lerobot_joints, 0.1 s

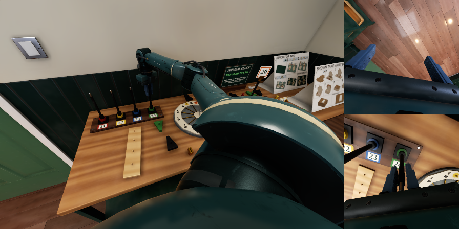R joints 85 49 -75 48 -100 96 0, 565 -480 153, 0 1 -100, -4 -100 -1, 19. L joints -30 79 55 122 94 -115 32, 291 439 220, 0 0 -100, -12 99 0, 110. Torso joints 367. Base. Head -53 40. Camera 81 -68 505, 46 -61 -64, -80 -60 0
{"right_j1.pos": 85.2, "right_j2.pos": 49.2, "right_j3.pos": -74.5, "right_j4.pos": 48.0, "right_j5.pos": -99.8, "right_j6.pos": 96.5, "right_j7.pos": 0.0, "right_grip.pos": 17, "left_j1.pos": -30.4, "left_j2.pos": 78.9, "left_j3.pos": 54.8, "left_j4.pos": 122.2, "left_j5.pos": 94.3, "left_j6.pos": -115.2, "left_j7.pos": 32.2, "left_grip.pos": 100, "t1.pos": 367.3, "forward.pos": 0.0, "left.pos": 0.0, "turn_left.pos": 0.0, "pan.pos": -53.0, "tilt.pos": 40.1}

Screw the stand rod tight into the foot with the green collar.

{"right_j1.pos": 85.6, "right_j2.pos": 49.3, "right_j3.pos": -75.4, "right_j4.pos": 48.1, "right_j5.pos": -99.3, "right_j6.pos": 96.3, "right_j7.pos": -28.5, "right_grip.pos": 17, "left_j1.pos": -30.4, "left_j2.pos": 78.9, "left_j3.pos": 54.8, "left_j4.pos": 122.2, "left_j5.pos": 94.3, "left_j6.pos": -115.2, "left_j7.pos": 32.2, "left_grip.pos": 100, "t1.pos": 367.3, "forward.pos": 0.1, "left.pos": 0.2, "turn_left.pos": 0.0, "pan.pos": -52.9, "tilt.pos": 40.1}
